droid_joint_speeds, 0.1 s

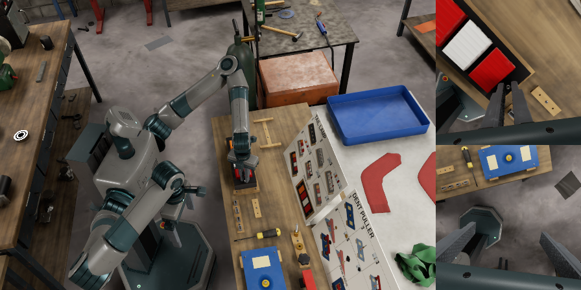R joints 148 48 -101 100 -45 115 -122, 416 -300 446, 0 0 -100, 0 -100 0, 128. L joints 125 35 -126 124 108 -64 153, 489 174 82, 0 0 -100, 97 -22 0, 13. Torso joints 628. Base. Camera 805 -856 1541, -25 62 -75, 96 26 -11

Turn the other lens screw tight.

[0.00, 0.00, 0.00, 0.00, 0.00, 0.00, 0.00, 0.00, -0.01, 0.01, 0.00, 0.01, -0.02, 0.00, 0.01, 0.90, 0.000, 0.000, 0.000, 0.00]
